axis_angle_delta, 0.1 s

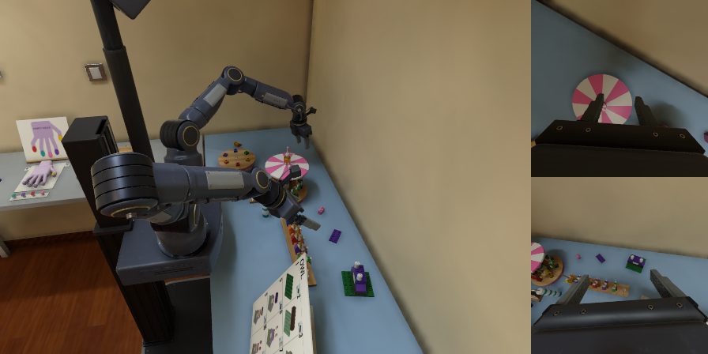R 413 -216 338, 68 18 -71, 25 -97 0, 110. L 601 461 132, 19 8 -98, 39 -92 0, 55. Base. Camera 196 -868 987, 13 78 -61, 99 -17 -1

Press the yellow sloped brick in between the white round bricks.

right position: 0.0 0.0 0.0; rotation: -0.83 0.49 -0.25 0.1
left position: -2.8 4.8 -0.9; rotation: -0.32 0.74 0.59 2.6
base: 0.0 0.0 0.0
